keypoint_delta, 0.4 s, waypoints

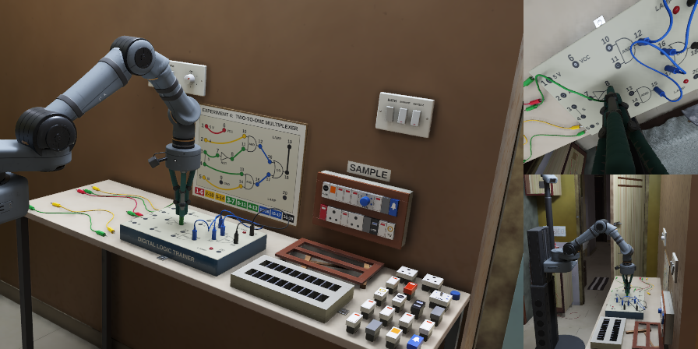R -192 591 1569, 1 100 1, 95 -1 -32, 6. Base. Camera 682, 2 28 96, 100 -7 0

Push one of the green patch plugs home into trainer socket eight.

R501514502503500494493500498 B500500500
